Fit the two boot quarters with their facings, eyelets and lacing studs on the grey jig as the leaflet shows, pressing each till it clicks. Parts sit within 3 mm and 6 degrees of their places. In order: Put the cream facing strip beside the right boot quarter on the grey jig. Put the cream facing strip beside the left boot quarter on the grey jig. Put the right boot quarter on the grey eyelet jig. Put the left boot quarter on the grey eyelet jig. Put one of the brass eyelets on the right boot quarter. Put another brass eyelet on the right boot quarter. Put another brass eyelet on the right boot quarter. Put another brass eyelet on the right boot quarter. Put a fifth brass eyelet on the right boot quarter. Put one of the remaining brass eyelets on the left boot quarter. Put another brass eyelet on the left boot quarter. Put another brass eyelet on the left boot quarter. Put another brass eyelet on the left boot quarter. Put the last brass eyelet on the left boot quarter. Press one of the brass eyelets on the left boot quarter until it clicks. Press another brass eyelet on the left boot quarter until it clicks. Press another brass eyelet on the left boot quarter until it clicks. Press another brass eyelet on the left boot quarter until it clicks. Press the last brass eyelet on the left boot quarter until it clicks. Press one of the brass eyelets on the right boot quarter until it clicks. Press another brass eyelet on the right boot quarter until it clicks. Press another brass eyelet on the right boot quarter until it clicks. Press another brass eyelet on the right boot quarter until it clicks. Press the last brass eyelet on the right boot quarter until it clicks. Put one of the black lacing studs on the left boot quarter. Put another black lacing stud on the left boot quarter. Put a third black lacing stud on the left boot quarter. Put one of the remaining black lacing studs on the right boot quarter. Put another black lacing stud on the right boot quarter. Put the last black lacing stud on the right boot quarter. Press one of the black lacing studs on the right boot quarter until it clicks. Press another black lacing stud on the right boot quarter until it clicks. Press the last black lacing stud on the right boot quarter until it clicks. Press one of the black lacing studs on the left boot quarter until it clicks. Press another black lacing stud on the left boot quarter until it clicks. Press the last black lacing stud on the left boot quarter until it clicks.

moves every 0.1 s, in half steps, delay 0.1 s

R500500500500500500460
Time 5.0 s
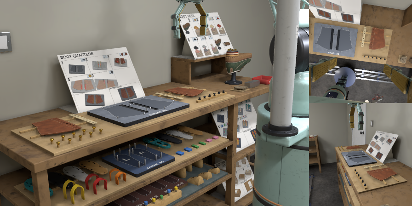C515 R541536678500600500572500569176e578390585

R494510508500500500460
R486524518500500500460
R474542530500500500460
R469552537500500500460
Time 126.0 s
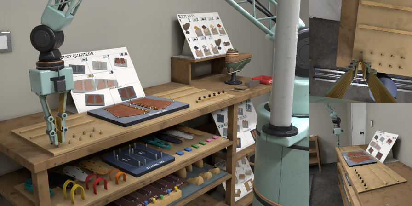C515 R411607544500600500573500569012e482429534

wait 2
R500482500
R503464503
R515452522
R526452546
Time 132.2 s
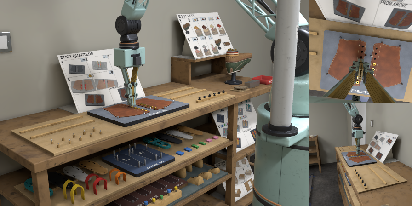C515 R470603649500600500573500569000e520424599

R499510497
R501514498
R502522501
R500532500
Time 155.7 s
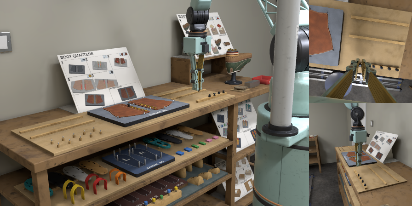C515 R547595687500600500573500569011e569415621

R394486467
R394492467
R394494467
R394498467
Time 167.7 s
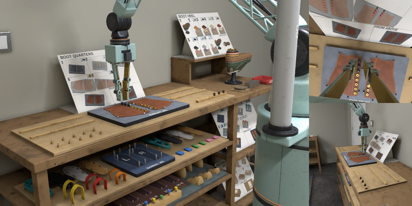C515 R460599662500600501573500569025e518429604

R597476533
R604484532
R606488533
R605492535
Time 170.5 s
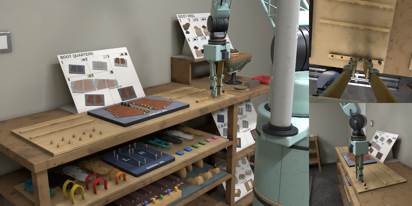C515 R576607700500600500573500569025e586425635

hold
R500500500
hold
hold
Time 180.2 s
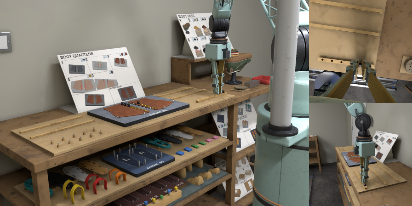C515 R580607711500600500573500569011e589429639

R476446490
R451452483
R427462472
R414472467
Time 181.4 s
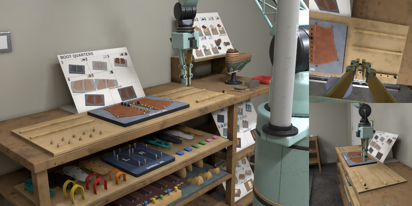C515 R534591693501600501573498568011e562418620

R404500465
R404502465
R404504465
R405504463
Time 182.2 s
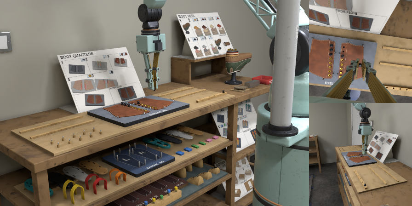C515 R492592677501600500573499568011e537421611

R418522468
R431528474
R456532485
R479538493
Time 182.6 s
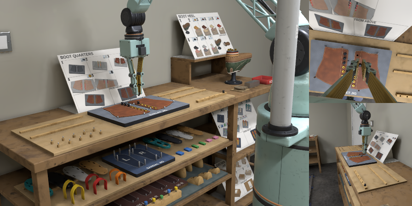C515 R474596670502600500573499568011e526426608

R496530500
R500518500
R502508501
hold
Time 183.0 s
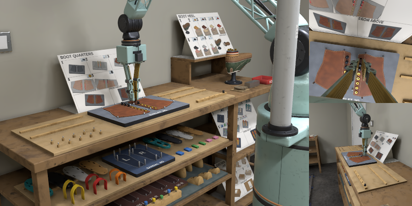C515 R471603669500600500573500569011e523430610

hold
hold
R500504500
R500508500
R500510500
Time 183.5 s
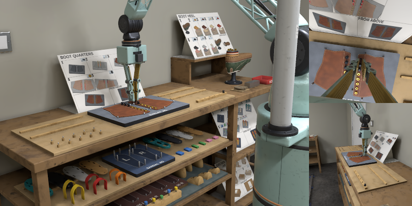C515 R471603669500600500573500569011e523430610

R501508498
hold
R500502500
hold
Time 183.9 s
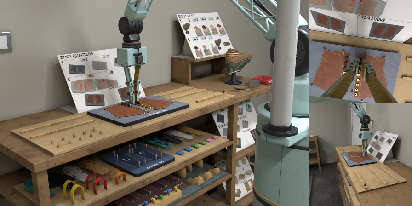C515 R471605669500600500573500569011e522431610

hold
R500500500500500500510
R500500500500500500509
hold
hold
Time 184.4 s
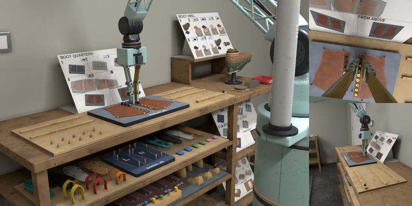C515 R471605669500600500573500569011e522431611

hold
hold
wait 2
R500482500500500500505
R504464502
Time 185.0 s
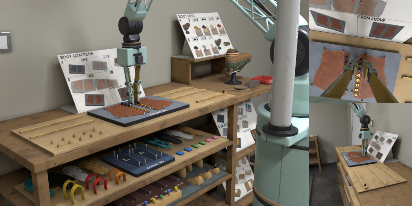C515 R471605669500600500573500569020e522431611

R528454510
R558460523
R583468534
R597474538
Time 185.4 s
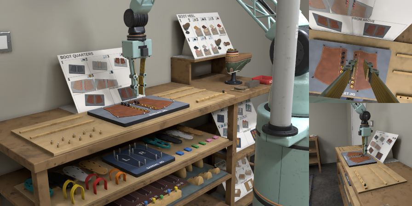C515 R480596672500600501573500569025e528425609

R602484540
R603488543
R604492541
R604494541
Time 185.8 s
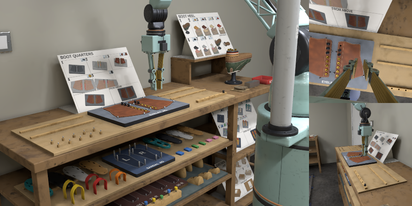C515 R502592681499600500573501569025e543420613

R604494541
R603498543
R604500541
R602502540
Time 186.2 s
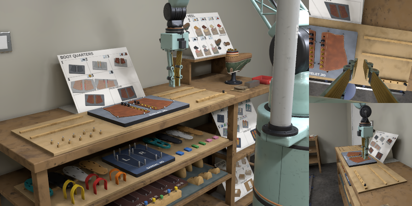C515 R525591691499600500573501569025e556418619

R604502541
R604504541
R604506541
R603508543
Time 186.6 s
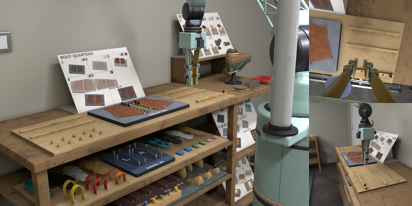C515 R548592700499600499573501569025e570419624

R603510543
R602512540
R602516540
R599522539
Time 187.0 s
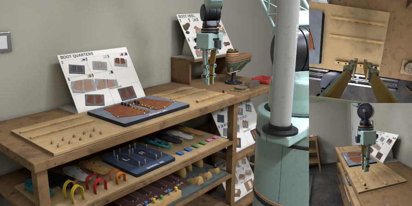C515 R570594709499600499573501569025e583421631

R587532536
R571538531
R542542518
R515542506
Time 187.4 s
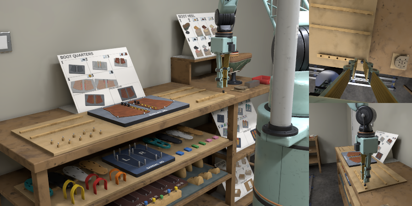C515 R588601716499600499573502569025e594427638

R500532500
R498520499
hold
hold
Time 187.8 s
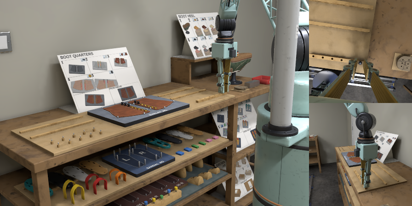C515 R589607716500600500573500569025e595432641

R498500499
hold
hold
hold
R500500500500500500482
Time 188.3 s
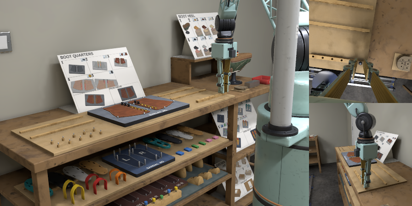C515 R588607716500600500573500569025e594432641

hold
hold
hold
hold
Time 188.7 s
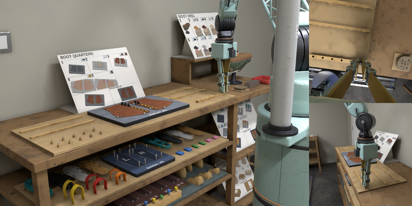C515 R588607716500600500573500569011e594432641

hold
hold
R500500500500500500504
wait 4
R500478500
R496458498
R476446490
R453454484
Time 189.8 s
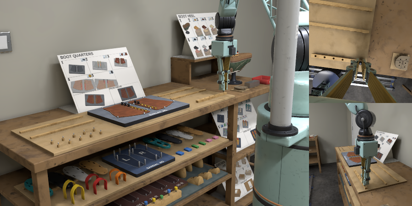C515 R588602716500600500573500569011e595429639

R429460473
R411470468
R403480467
R404486465
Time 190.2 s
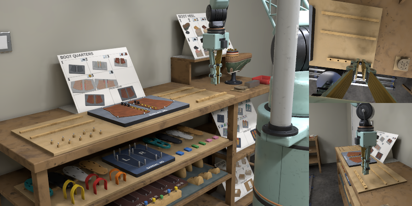C515 R574594711501600501573499568011e586422632

R406488466
R404488465
R403492467
R403494467
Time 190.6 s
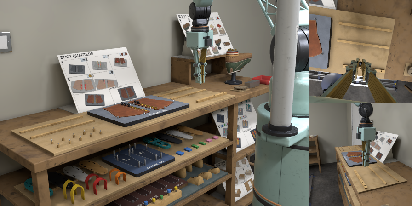C515 R553591703501600501573498568011e574419626

R404496465
R404498465
R404500465
R402502464
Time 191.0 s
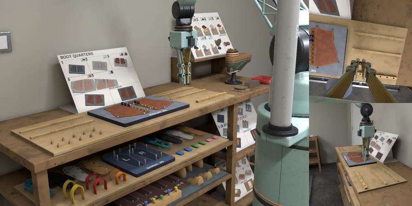C515 R532590695501600501573498568011e561418621

R402502464
R404502465
R404504465
R404506465
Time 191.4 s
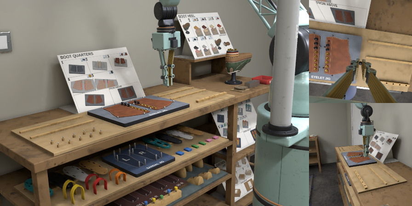C515 R511590687502600501573498569011e549419616

R403508467
R405508467
R404514465
R406518466
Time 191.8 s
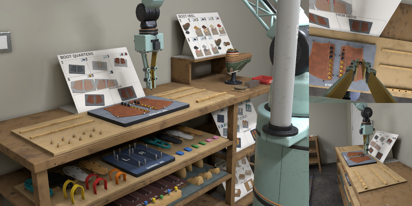C515 R490591680501600500573499568011e536423612

R415522470
R431528474
R457536483
R481538494
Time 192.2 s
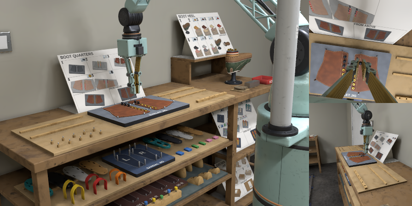C515 R471596672502600500573499569011e524428609

R496530500
R502518501
R502506501
hold
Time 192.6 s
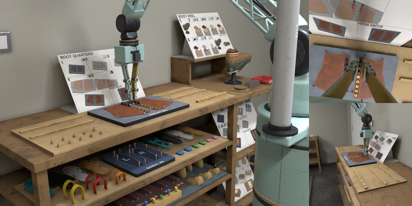C515 R469603672500600500573500569011e522432611

hold
hold
R500504500
R500510500
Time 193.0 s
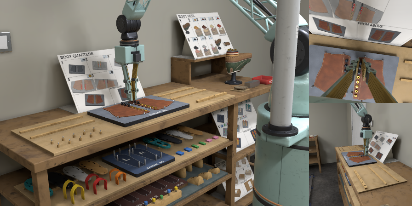C515 R469603672500600500573500569011e522432611

R500510500
R500508500
R500504500
hold
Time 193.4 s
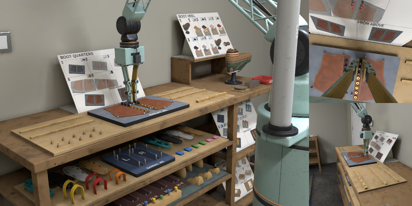C515 R469605672500600500573500569011e521433612

hold
hold
R500500500500500500510
R500500500500500500509
hold
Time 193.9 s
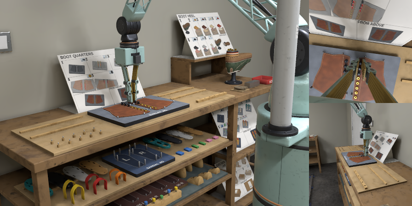C515 R469605672500600500573500569015e521433612

hold
R500494500
R500480500
R500476500
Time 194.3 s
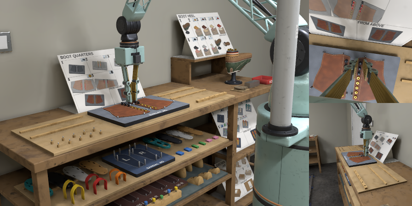C515 R469604672500600500573500569020e521433612

R500486500
R500498500
hold
hold
R500500500500500500480
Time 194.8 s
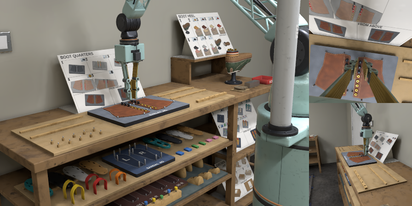C515 R469602672500600500573500569020e522431610

hold
hold
hold
hold
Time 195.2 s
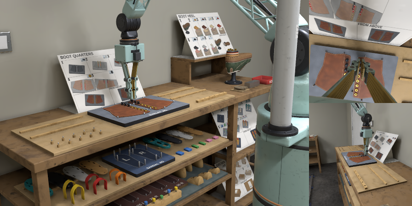C515 R469602672500600500573500569000e522431610

hold
R500502500
R503504499
R503508499
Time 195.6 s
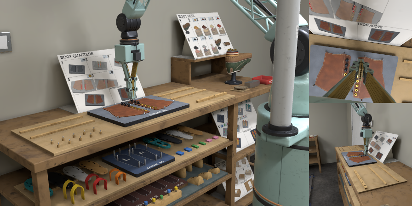C515 R469602672500600500573500569000e522431610

R503512499
R500518500
R500526500
R500532500
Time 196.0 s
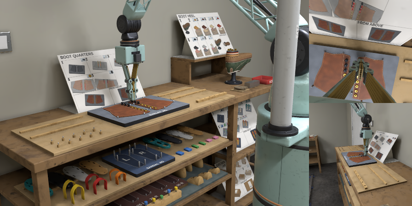C515 R469603672500600500573500569000e522432611

hold
hold
R500508500
R503490497
R516488483
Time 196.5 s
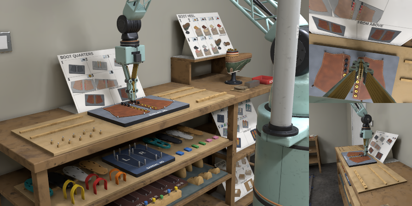C515 R469603672500600500573500569000e522432611

R527496473
R520508480
R508514492
R501522498
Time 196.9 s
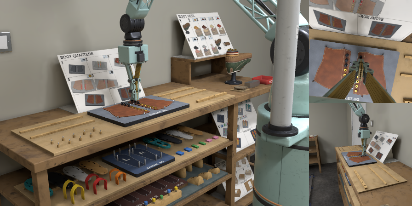C515 R473603668500600501573500569000e524429609

R500532500
R500532500
hold
hold
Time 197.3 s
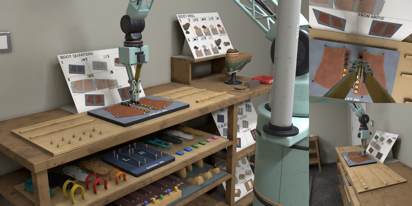C515 R473603667500600501573500569000e524429609

R500508500
R502490496
R514488482
R527496473
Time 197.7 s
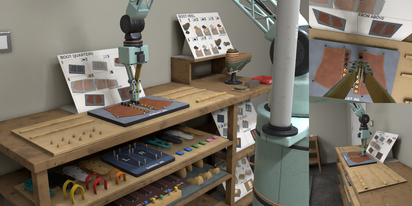C515 R474603667500600500573500569000e524429609

R520508480
R508514492
R500522500
R500532500
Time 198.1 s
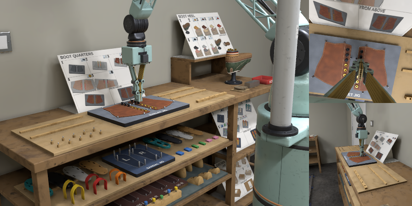C515 R477603663500600501573500569000e526426607

R500534500
hold
hold
R500508500
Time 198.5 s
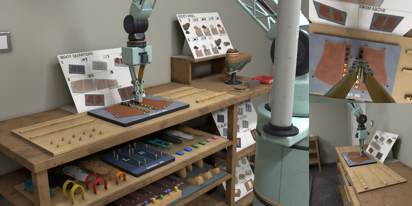C515 R477603663500600500573500569000e525427608

R497490497
R478486480
R456492461
R445502452
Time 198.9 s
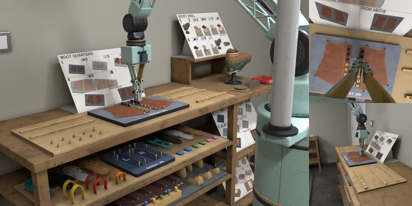C515 R476602662500600500573500568000e525425606

R451506457
R471508472
R489514491
R500522500
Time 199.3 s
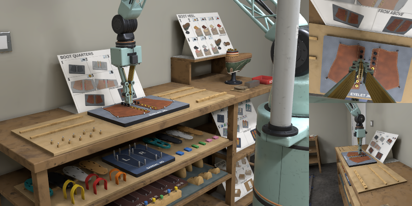C515 R466603653501600501573499569000e518426600

R501532503
R501534503
hold
hold
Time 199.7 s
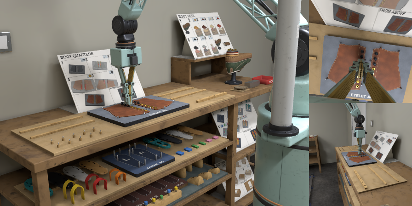C515 R466603652500600501573499569000e518427601

R499508502
R498490504
R486488518
R474496530
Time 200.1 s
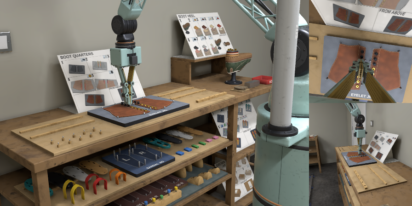C515 R466603653500600500573500569000e518426601

R479512523
R492516509
R500520500
R500532500
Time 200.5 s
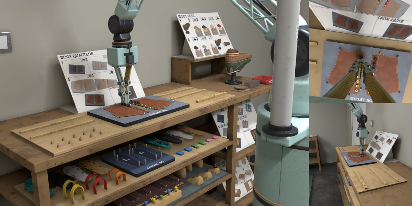C515 R462603657501600500573500569000e516430603

R500532500
hold
hold
R500508500
